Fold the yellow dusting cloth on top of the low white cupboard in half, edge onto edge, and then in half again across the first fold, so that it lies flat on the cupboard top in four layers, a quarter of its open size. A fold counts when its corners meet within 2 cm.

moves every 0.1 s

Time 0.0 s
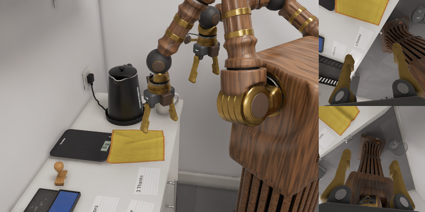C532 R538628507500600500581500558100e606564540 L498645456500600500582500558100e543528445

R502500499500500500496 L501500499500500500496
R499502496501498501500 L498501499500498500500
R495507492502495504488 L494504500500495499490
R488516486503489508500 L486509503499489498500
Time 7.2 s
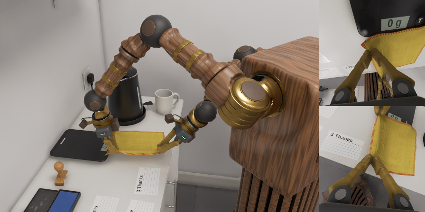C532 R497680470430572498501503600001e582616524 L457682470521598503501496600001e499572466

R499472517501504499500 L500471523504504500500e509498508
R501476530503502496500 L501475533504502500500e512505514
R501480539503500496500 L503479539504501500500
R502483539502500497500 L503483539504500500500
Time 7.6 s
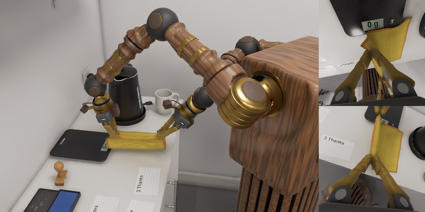C532 R497672481432574502503500600001e583609529 L458673481521598507504492600001e503567468

R502488531 L503488531503500500500
R502492521 L502492522503500500500
R501496511 L502496511
R501498504
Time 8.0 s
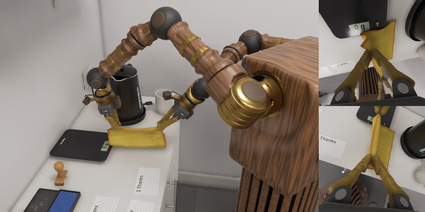C532 R497669488433574502503500600001e587604534 L458671489521597510504489599001e506567470

hold
hold
hold
hold
hold
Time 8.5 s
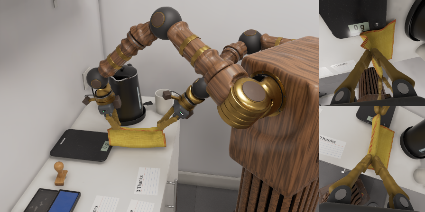C532 R497669489433574502503500600001e587604534 L458671489521597510504489599001e505567470

hold
L501499499
hold
hold
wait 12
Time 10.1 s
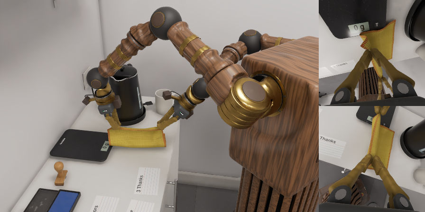C532 R497669489433574502503500600001e587604534 L458671489521597510504489599001e505567470

hold
hold
hold
hold
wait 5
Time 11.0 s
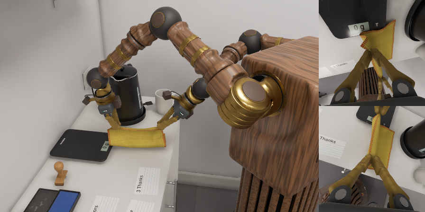C532 R497669489433574502503500600001e587604534 L458671489521597510504489599001e505567470

hold
hold
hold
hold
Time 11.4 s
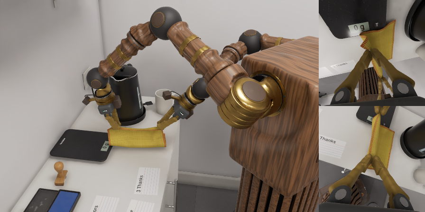C532 R497669489433574502503500600001e587604534 L458671489521597510504489599001e505567470

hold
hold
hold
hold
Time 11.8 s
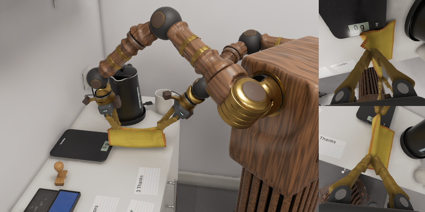C532 R497669489433574502503500600001e587604534 L458671489521597510504489599001e505567470

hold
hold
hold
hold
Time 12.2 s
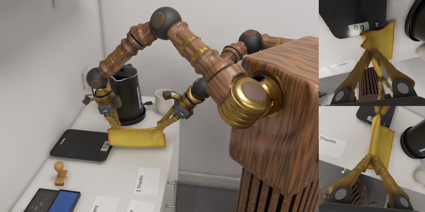C532 R497669489433574502503500600001e587604534 L458671489521597510504489599001e505567470

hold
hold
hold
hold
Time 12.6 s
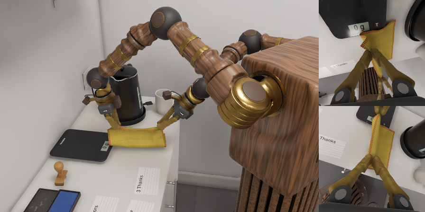C532 R497669489433574502503500600001e587604534 L458671489521597510504489599001e505567470

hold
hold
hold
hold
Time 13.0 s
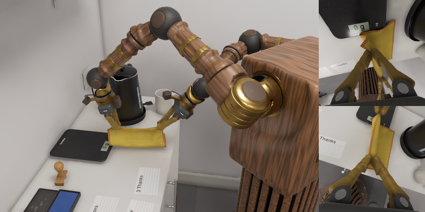C532 R497669489433574502503500600001e587604534 L458671489521597510504489599001e505567470

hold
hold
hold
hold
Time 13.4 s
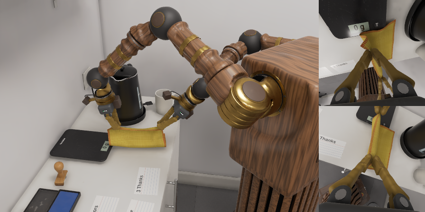C532 R497669489433574502503500600001e587604534 L458671489521597510504489599001e505567470

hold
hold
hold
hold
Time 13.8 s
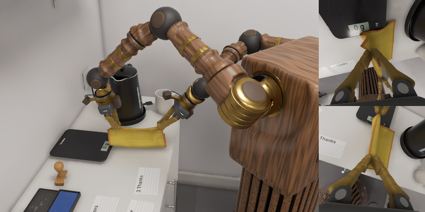C532 R497669489433574502503500600001e587604534 L458671489521597510504489599001e505567470

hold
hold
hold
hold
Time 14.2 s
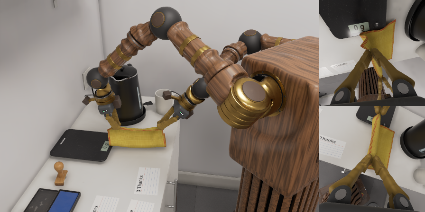C532 R497669489433574502503500600001e587604534 L458671489521597510504489599001e505567470

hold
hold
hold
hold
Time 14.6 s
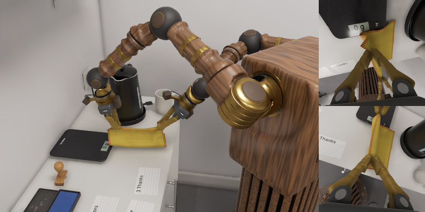C532 R497669489433574502503500600001e587604534 L458671489521597510504489599001e505567470

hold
R502503503500501500500 L501500504501501500500
R501508508500502500500 L501502511502502500500
R501515517500503500500 L502507522503502500500
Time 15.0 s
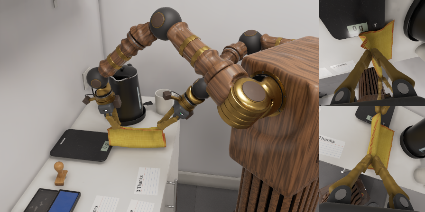C532 R497670490433574503504500600001e588605535 L458671491521597511505488599001e505568470

R501521524501503500500e508518508 L502513530504503500500
R503527529e512521511 L503519534505502500500
R504529530500502499500e512521510 L503524533505502500500
R504528528 L504525528504500500500
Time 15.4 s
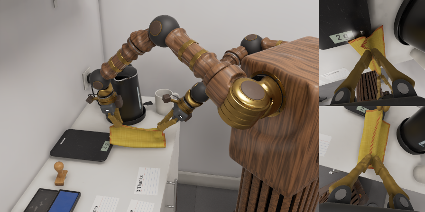C532 R498679499433574505507500600001e591610538 L458677502522596515508483598001e504575473

R504526523 L504524523503500500500
R503522519 L503521519503500500500
R503519515 L503518516
R503514511 L502513511502500500500
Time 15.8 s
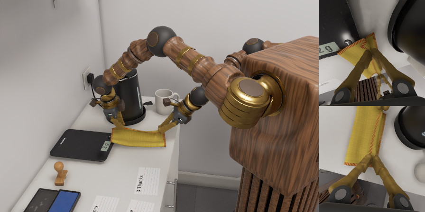C532 R498687507434575505508500600001e594615540 L459686510522596517508480598001e503583475

R503510507500500500521 L503509507502500500521
R502505504 L502504503
hold
hold
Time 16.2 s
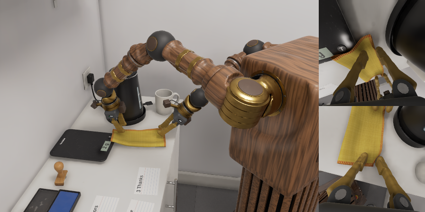C532 R498690510434575505508500600022e595616540 L459688513523596519508479597022e502586475

L501497498
R503495498 L501494498
R503490499 L502489499500499500503
R503481504e503491505 L507484499500494499500
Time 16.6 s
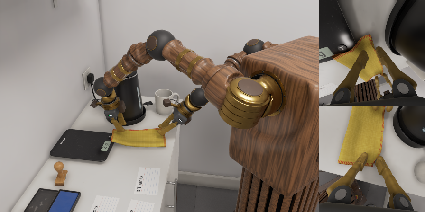C532 R499689510434575505508500600022e595615541 L459687513523596519508479597023e502585475

R503475509501500500503 L513481498500488499503
R505471517501499500500 L521483495500479497500
R506469521500499500504 L529488492499471496500e517487508
R507469526 L535493490499465494500e520487509
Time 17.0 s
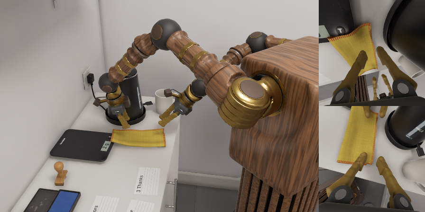C532 R499679515433574505507499600026e598608545 L465682512521595523486480597026e507576476

R508470528500499500500 L538495489499462494505
R508470529 L539496488499460494500
R508471528500498499500 L539496488499460494500
R508470528e514479508 L539496487499460493500e519488505
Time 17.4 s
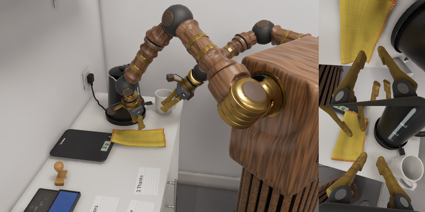C532 R502669525433574504506500600026e604598550 L478680508514594530441483579031e515566476

R508470528500498499503 L539496487499461493504e519490505
R509470528 L539497487499460493500e520491505
R508471527500499500500 L539498487499461494500e519492505
R508472526500499500500 L538501488499463494500e510495502
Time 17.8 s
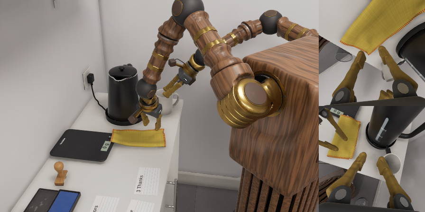C532 R504658536434575503504500600029e610589553 L492679504506594534410490542035e522558475

R507475523 L534505490499467495500e506500503
R505482516 L526514494500476496500e501512509
R504489509 L517521497500485497500e495521512
L510523500500493498500e485524509
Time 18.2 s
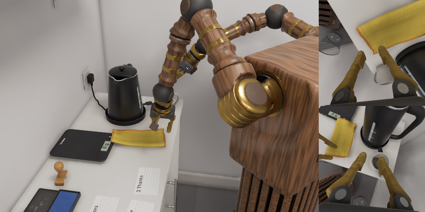C532 R505651543434575502503500600029e614585554 L501683502499594534401495511035e528559478

R502498500 L505519501500497499500e480521504
L503511500
hold
hold
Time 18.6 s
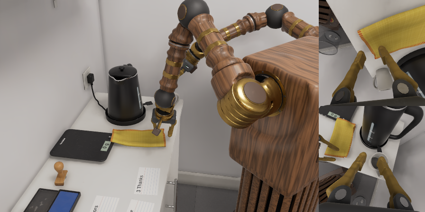C532 R505650544434575502503500600029e615585554 L501688503498594534400495508035e526563480

hold
L506503507500495497495
L508505514500491495500
L508509514500492495500
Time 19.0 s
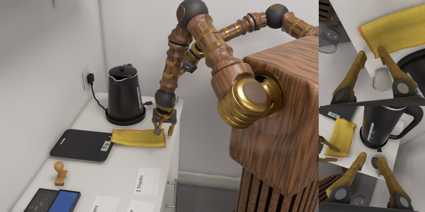C532 R505651544434575502503500600029e615585554 L502689506499594534400498503030e525563480

L505511506
L504512500
L503510498
L503507498
